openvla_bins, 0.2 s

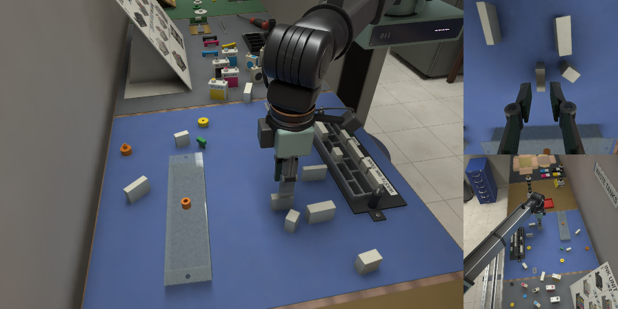R 91 45 558, 3 75 66, 11 66 -74, 24. Base. Camera 480, -2 -75 -66

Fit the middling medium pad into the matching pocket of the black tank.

128 138 137 128 129 129 65 128 128 128
